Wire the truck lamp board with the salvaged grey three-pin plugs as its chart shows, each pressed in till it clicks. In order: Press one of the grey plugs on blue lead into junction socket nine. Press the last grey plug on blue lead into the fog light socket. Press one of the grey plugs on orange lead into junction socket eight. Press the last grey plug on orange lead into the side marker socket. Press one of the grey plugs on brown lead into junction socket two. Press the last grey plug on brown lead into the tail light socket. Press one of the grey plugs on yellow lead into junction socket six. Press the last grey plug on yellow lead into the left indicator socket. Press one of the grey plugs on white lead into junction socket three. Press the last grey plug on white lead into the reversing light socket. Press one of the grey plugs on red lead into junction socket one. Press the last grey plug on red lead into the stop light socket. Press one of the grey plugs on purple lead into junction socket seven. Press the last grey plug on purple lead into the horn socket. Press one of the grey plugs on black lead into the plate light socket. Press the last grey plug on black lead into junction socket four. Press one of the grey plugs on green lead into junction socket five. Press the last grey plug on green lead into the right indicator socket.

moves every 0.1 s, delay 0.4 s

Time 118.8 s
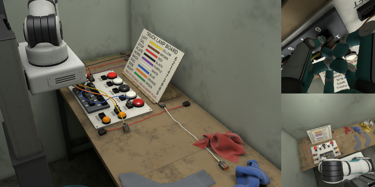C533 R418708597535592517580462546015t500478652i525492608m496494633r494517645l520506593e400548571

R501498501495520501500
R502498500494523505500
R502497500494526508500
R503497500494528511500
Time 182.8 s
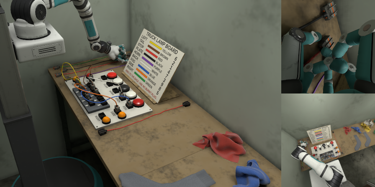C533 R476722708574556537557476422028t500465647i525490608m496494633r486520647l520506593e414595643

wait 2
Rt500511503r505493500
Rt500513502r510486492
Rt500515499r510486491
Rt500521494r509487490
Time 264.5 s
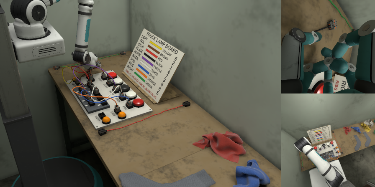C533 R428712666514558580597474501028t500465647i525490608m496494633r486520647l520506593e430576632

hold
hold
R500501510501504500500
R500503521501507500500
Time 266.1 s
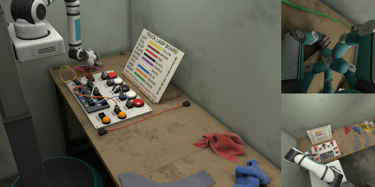C533 R429720690536556575593475474028t500465647i525490608m496494633r486520647l520506593e407582644

hold
hold
Rt500510503r505493500
Rt500513502r510486492
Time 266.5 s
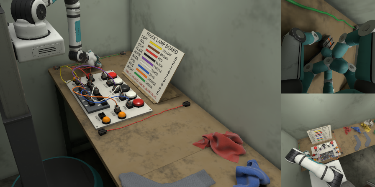C533 R429722690536556575593475473028t500465647i525490608m496494633r486520647l520506593e407585644

Rt500516499r510486491
Rt500521494r509487490
Rt500523492r507486490
Rt500524491r505484490
Rt500524489r504481489
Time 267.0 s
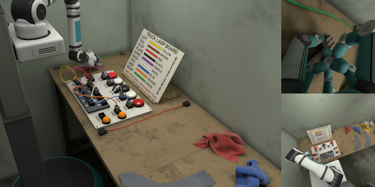C533 R429722690536556575593475473017t500473650i525490608m496494633r492513645l520506593e407585644

hold
Rt500522489r505479488
Rt500521489
hold
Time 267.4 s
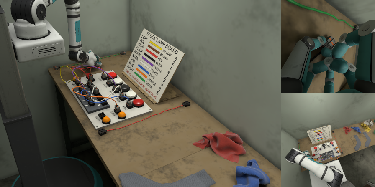C533 R429722690536556575593475473015t500478651i525490608m496494633r495517644l520506593e407585644

hold
R500488499
R500476498
R503464494499501500500
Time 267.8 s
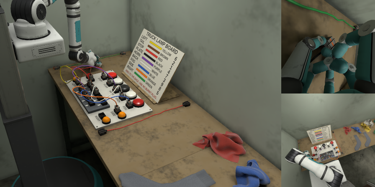C533 R429722690536556575593475473015t500479651i525490608m496494633r494517644l520506593e407585644

R507458489498502501500
R512455484493503504500
R516456480489504507500
R518456476488505507500
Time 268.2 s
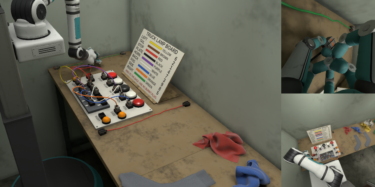C533 R429715689536556574593475473015t500479651i525490608m496494633r494517644l520506593e407580644

R519456473488505507500
R519458469489505507500
R519461464489506507500
R518469459488507508500
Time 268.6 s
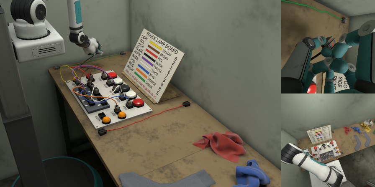C533 R435697682535567565593479471015t500479651i525490608m496494633r494517644l520506593e409556634

R516477454486508510500
R514487450485508511500
R513494448485508511500
R512498447484509512500
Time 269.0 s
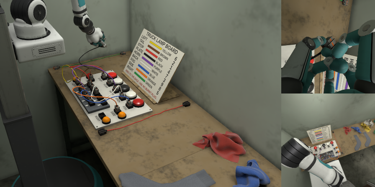C533 R443680667532580550593483467015t500479651i525490608m496494633r494517644l520506593e410533615

R511499447485509513500
R512500446485510514500
R512501443485511515500
R509501444485511517500
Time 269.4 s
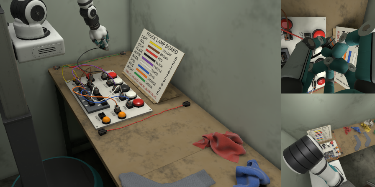C533 R449675642521595525590491457015t500479651i525490608m496494633r494517644l520506593e412521597

R506501445485511518500
R503502445486512518500
R499503444487513519500
R496506445487513522500
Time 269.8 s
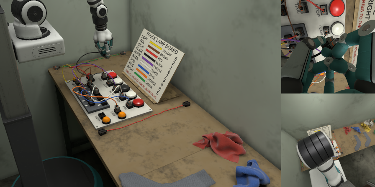C533 R453676618500600502583501445015t500479651i525490608m496494633r494517644l520506593e418521589

R495510447488512524500
R496521453490511521500
R496534462493510516500
R496543476496507509500
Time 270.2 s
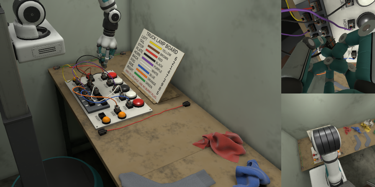C533 R452676597474596488572511431015t500479651i525490608m496494633r494517644l520506593e426524585

R497547490
R498542497500500499500
R499533499500500498500
R500519499
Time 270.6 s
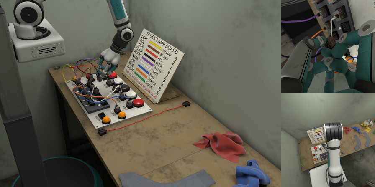C533 R449688579446583484555520419015t500479651i525490608m496494633r494517644l520506593e446538579

hold
R500500500
hold
hold
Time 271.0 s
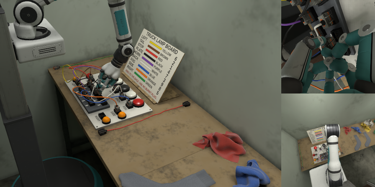C533 R449704577446582484554520418015t500479651i525490608m496494633r494517644l520506593e456553580

hold
hold
R499499499
hold
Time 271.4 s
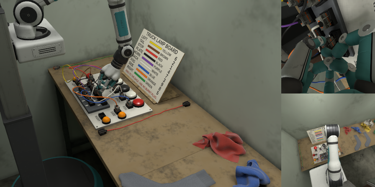C533 R449705577446583484554519418015t500479651i525490608m496494633r494517644l520506593e457555580

R499502499500500501500
R499506499499500503500
R500508498498500504500
R499506499
R499505499
R499504499
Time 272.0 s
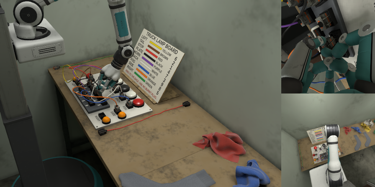C533 R449706577445582483554520418015t500479651i525490608m496494633r494517644l520506593e458557581

R500504499502500500500
R500505498504500501500
R500505498501500500500
R498505501494500497500
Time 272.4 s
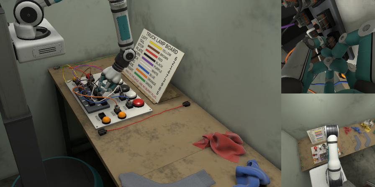C533 R449709577443580482553520418015t500479651i525490608m496494633r494517644l520506593e460560581

R498506501496500497500
R500507497505500502500
R500507496505500502500
R498506500496500497500
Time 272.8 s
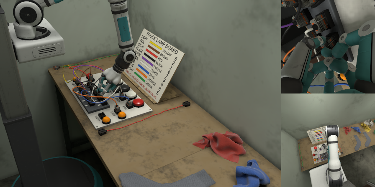C533 R449710577443580482553519417015t500479651i525490608m496494633r493517644l520506593e460561582

R497505500
R498506497505500502500
R499507496506500502500
R497507499495500497500
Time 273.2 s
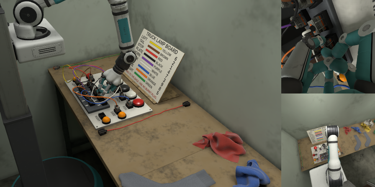C533 R449711577442580484553522418015t500478651i525490608m496494633r493516644l520506593e461563580

R496506502492500495500
R497506500499500498500
R498506498504500501500m501501502
hold
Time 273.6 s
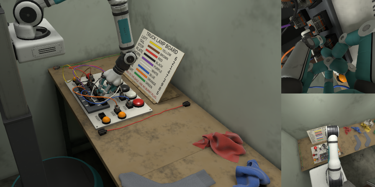C533 R449712577442580484553522418015t500478651i525490608m496494633r492515643l520506593e461563580

Rm502502503
Rm502503504
Rm503504505
R497504498t500513494m500501501r505487494
